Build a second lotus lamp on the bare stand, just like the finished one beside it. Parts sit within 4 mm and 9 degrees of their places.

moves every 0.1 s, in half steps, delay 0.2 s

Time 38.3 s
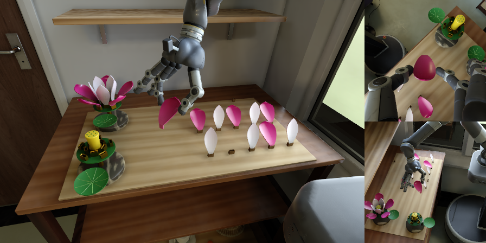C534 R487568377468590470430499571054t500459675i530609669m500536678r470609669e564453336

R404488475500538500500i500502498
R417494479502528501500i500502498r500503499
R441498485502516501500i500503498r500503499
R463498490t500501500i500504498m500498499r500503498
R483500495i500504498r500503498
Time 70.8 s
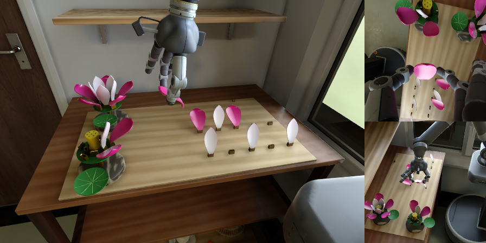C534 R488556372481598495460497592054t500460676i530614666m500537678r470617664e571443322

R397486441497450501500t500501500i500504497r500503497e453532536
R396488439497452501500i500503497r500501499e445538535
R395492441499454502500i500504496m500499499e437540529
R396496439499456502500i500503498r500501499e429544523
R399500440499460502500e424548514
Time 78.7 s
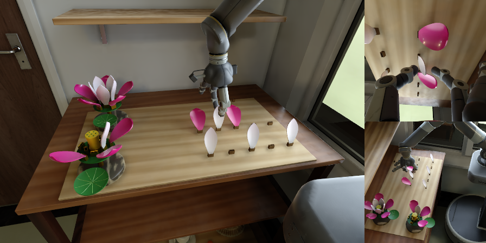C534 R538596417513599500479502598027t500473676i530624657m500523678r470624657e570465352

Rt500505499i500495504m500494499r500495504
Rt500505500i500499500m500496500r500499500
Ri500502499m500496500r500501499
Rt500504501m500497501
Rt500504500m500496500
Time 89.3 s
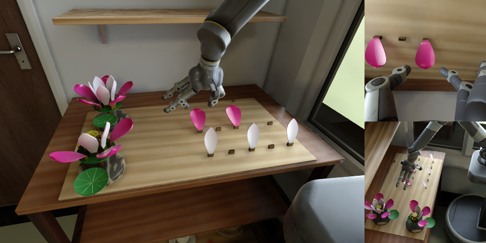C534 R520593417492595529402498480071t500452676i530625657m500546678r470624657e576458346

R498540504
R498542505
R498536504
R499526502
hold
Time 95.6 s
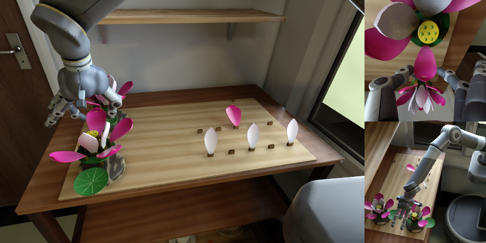C534 R439582380491596527402497479058t500458676i530620661m500540679r470623659e531473337

Ri500503498r500501499
Rt500497500i500503497
Ri500503497m500501500
Ri500502498r500502498
R500492500
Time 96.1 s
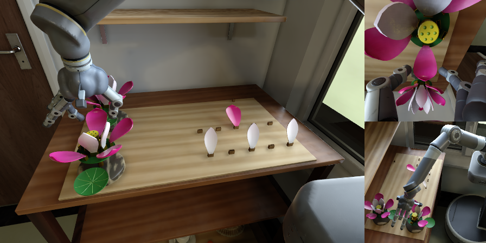C534 R439582380491596527402496479069t500453676i530622659m500545679r470622659e531473337

R500476500i500501499r500503497
R509456500500502500500
R522442499497504501500
R549452502495514507500r500504496
R587482506489532515500
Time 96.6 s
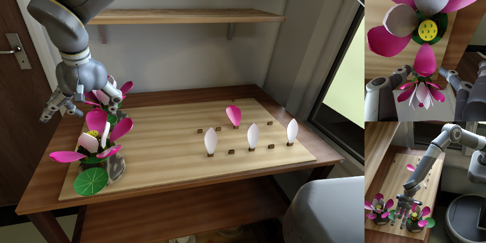C534 R441574380491596526402496480069t500453676i530624657m500545679r470622659e534468335

R605506505483544519500
R606516503480550520500
R597520503479552519500
R592520504479552519500
R592520504477552518500
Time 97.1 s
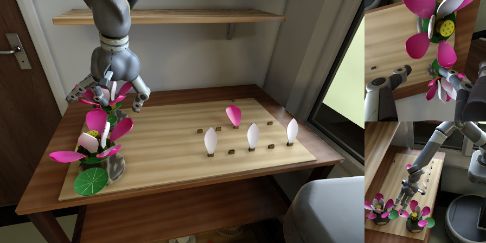C534 R464574381484597519403481517069t500453676i530624657m500545679r470622659e555455335

R591520503475550517500
R588520504474550515500e569490513
R588518504473550512500e569494513
R588520504473550512500e569496513
R591520503471550511500e569500511
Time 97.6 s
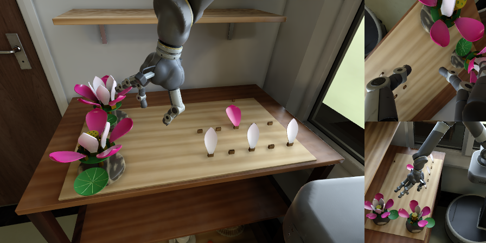C534 R491579382474596507431477569069t500453676i530624657m500545679r470622659e574450336

R594518504471550511500
R599518504470548509500
R597516503471544507500
R591514503476538505500
R574508500483526504500
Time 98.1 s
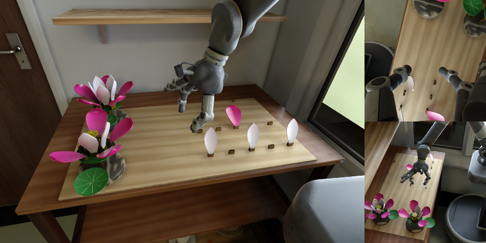C534 R514584382466594497469492595069t500453676i530624657m500545679r470622659e593451337

R552504501490512502500
R530502500
hold
hold
hold
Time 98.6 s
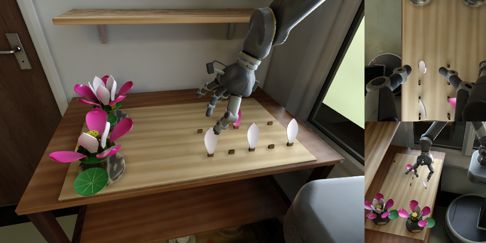C534 R529585382462592492485502599069t500453676i530624657m500545679r470622659e601451336

hold
R502500501
hold
R502500501
hold
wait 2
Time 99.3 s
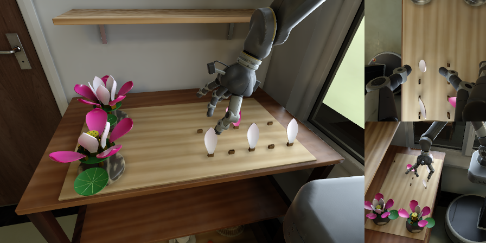C534 R530585382463592492485502599069t500453676i530624657m500545679r470622659e601451336

R498512499t500508500m500491500r500503498
R496526498t500512500m500488500
R494538499t500512500m500487499
R495544498t500512500m500487499
R496536498t500512500m500487500
R496526498t500505500m500497500
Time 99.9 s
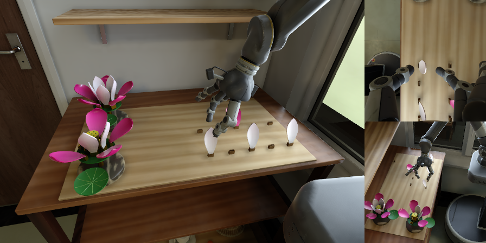C534 R529592382463592492485502599048t500463676i530624657m500534678r470624657e601455341

R498512499t500504499i500497503m500495499r500497503
Rt500503500i500501500m500496500r500501500
Rt500502499i500500501m500496499r500500501
Rt500503499i500496504m500495499r500497502
R500500500t500503500i500500499m500499500r500500499
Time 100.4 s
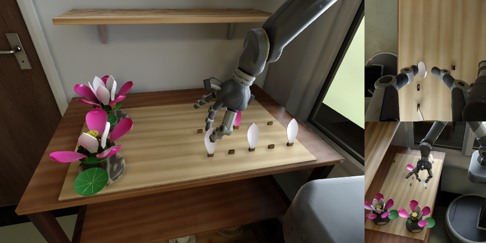C534 R528596382463592492485502599028t500472676i530625657m500523678r470624657e600457344

Rt500501500i500501499m500498500r500501499
Rt500502500i500500499m500497500r500497503
R498500499t500502501i500504496m500500501r500502499
Rt500501500i500503497m500498500r500500501
Rt500503500i500502498m500496499r500496503
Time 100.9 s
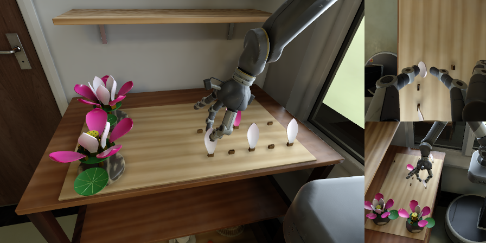C534 R528597382463592492485502599022t500475675i530619662m500520677r470622659e600457344

Rt500501500i500505496m500501500r500501499
hold
Rt500504500i500506494m500497501
Rm500496500
Rt500504500i500503497
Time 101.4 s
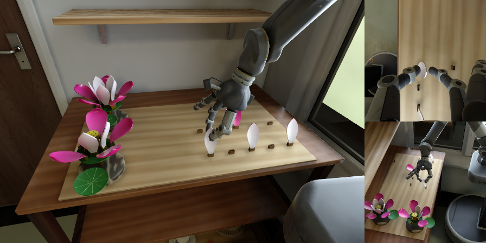C534 R528597382463592492485502599020t500476676i530622660m500520678r470624658e600457344

Rt500504500m500495500
Rt500504500
Rt500504500m500496500
Rt500504500m500495500
Rt500504500m500495500
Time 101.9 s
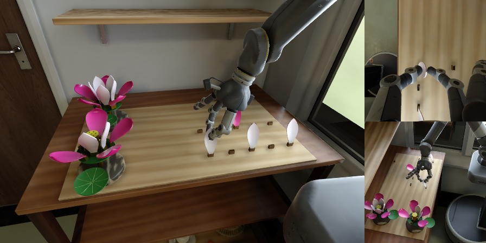C534 R528597382463592492485502599008t500482676i530621661m500513678r470624657e600457344

Rt500504500m500495500
Rt500504500m500496500
Rt500502499i500503497m500496498r500499501
Rt500503498i500499500m500492496r500494505
R500492500i500496503r500493506
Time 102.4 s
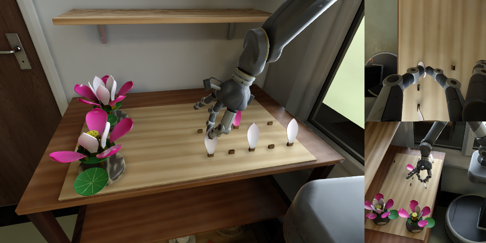C534 R528596382463592492485502599001t500486676i530621660m500510679r470624657e600457344

R500478500t500505498i500495504m500492497r500493506
R494456499500502500500i500497503r500492506
R482434496500504500500i500498501r500492506
R455422493500508500500r500493505
R424420489500516500500i500497502r500493504
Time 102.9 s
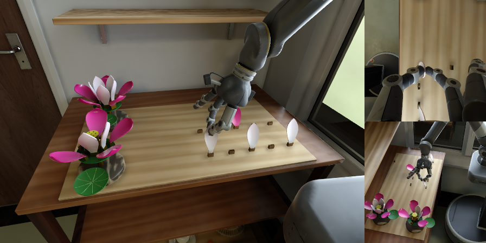C534 R526587382462592493486502599000t500486675i530612668m500508678r470614666e599451337

R404424484500522500500i500494504r500495503e446464450
R394428482500526500500r500496503e442470453
R393434481500530500500i500496502r500495503e439476456
R390438482502530501500r500496502
R388442481502528501500i500499501r500500499
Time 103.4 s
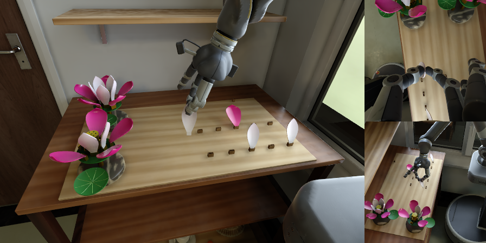C534 R504569378462593500505502600000t500486675i530606671m500508678r470607671e584442324

R390444482502528501500i500497502r500499500
R392450483502528501500r500497501
R392456483502528501500i500500499e445506491
R393462481502524501500i500501499e444512499
R398470484502520501500i500500499e441516500
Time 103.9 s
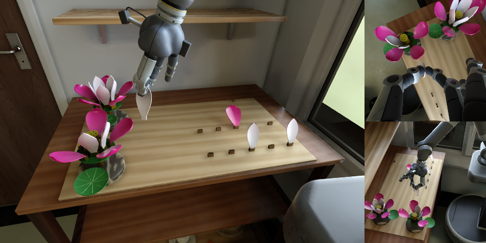C534 R470552373464593512534501594000t500486675i530603673m500508678r470601673e567441317

R411478485502516501500i500496502
R435488489502510501500
R461494494
R483498499
hold
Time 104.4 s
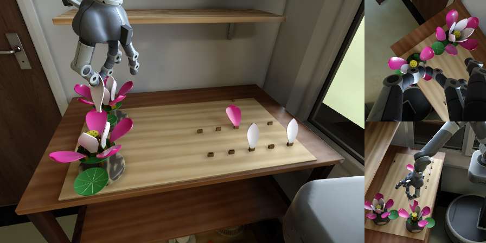C534 R450547370467593517546500589000t500486675i530600674m500508678r470600673e554445317

hold
hold
hold
R500516500
R500534500
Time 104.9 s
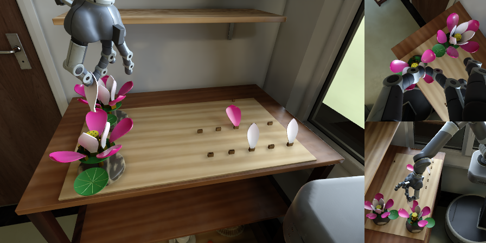C534 R449547370466592518546500589000t500486675i530600674m500508678r470600673e554445318

R502560501
R502576501499498502500
R502578501
R502568501
R501548498
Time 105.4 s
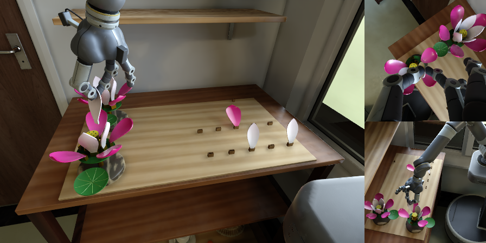C534 R449561370466592517545500589000t500486675i530600674m500508678r470600673e550449322

R501530498500500500500
R502522501
R500518500
R500516500
R501514498
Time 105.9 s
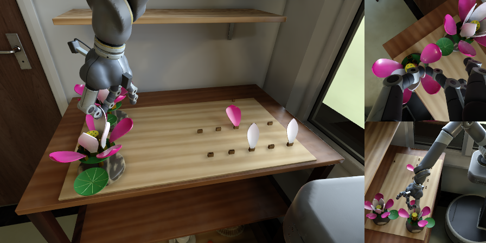C534 R449572370466592517545501589000t500486675i530600674m500508678r470600673e546452325

R501510498
hold
hold
hold
Rt500503499m500496498
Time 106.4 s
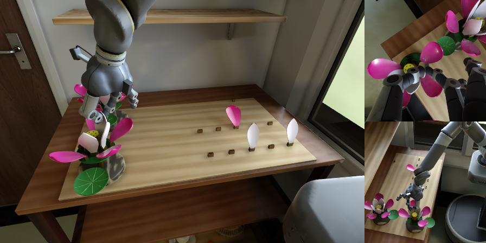C534 R449575370466592517545501589000t500486675i530600674m500508678r470600673e546453325

R500502500t500499500m500499500
Rt500498500m500502500
Rt500497500m500503500
Rt500496500m500504500
Rt500492500i500507496m500510500r500507496
Rt500484500i500515491m500517500r500514492
R502496501t500477500i500518488m500524500r500519488
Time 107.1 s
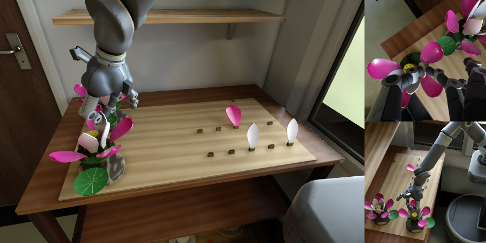C534 R449575370466592517545501589012t500480676i530603673m500515678r470603672e545453325

R502482501t500473500i500516489m500527500r500516489
R502466501i500512491m500521500r500511492
R511448505t500488500m500513500r500506495
R527442514498502499500i500504497r500503497
R562470534495508498500r500502498e546482505
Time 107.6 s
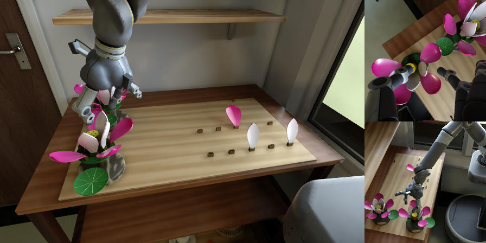C534 R450568370466592517545500589068t500453676i530623658m500544678r470623659e549450323

R592508549493514495500e547490516
R604530557490520493500i500502498r500505496
R603534554487524494500i500502498
R601534553488528493500r500502498
R602536556489528491500
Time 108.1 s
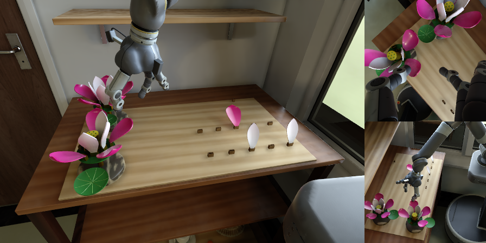C534 R476570384472595514560505580071t500452676i530623659m500546678r470625657e560448326

R602536556489528491500i500503497
R603536554489530491500
R602534556491530490500
R602534556491530490500
R602534556493532490500
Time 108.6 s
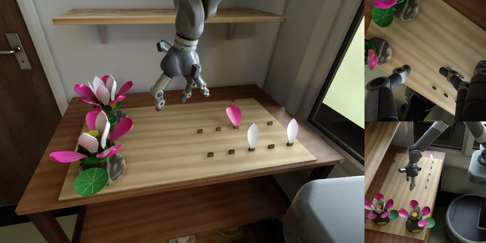C534 R504580399484598510580507559071t500452676i530623659m500546678r470624657e565450333

R603532554493532490500e517518531
R601532553493530490500e518520534
R604530557494528489500e514522532
R604526557496526489500e515524531
R603522554498526490500e518524530
